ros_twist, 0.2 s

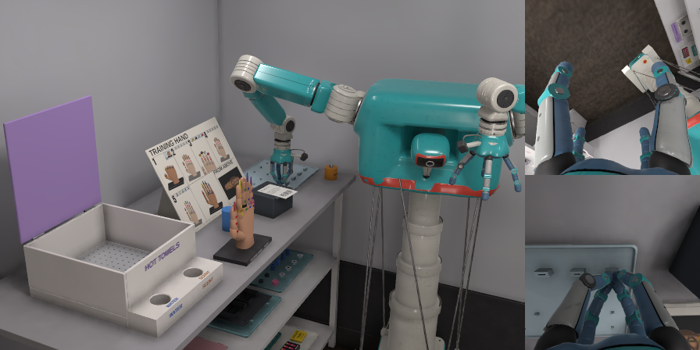R -141 -517 42, 1 -1 -100, 57 -82 2, 1, tips 0 -7 123, 7 0 123, 0 7 123, -8 0 123. L 488 148 348, 0 0 -100, 0 -100 0, 126, tips 0 73 123, 73 0 123, 0 -73 123, -73 0 123. Base. Camera 2011 64 921, -89 -27 -36, -29 96 0

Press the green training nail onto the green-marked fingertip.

right_twist: {linear: {x: 0.001, y: 0.005, z: 0.009}, angular: {x: 0.04, y: 0.01, z: 0.00}}
right_gripper: {position: 0.000}
right_thumb: {thumb_x: 0.000, thumb_y: 0.000, thumb_z: 0.000}
right_index: {index_x: 0.000, index_y: 0.000, index_z: 0.000}
right_middle: {middle_x: 0.000, middle_y: 0.000, middle_z: 0.000}
right_ring: {ring_x: 0.000, ring_y: 0.000, ring_z: 0.000}
left_twist: {linear: {x: 0.000, y: 0.000, z: 0.000}, angular: {x: 0.00, y: 0.00, z: 0.00}}
left_gripper: {position: 0.126}
left_thumb: {thumb_x: 0.000, thumb_y: 0.000, thumb_z: 0.000}
left_index: {index_x: 0.000, index_y: 0.000, index_z: 0.000}
left_middle: {middle_x: 0.000, middle_y: 0.000, middle_z: 0.000}
left_ring: {ring_x: 0.000, ring_y: 0.000, ring_z: 0.000}
cmd_vel: {linear: {x: 0.000, y: 0.000}, angular: {z: 0.00}}
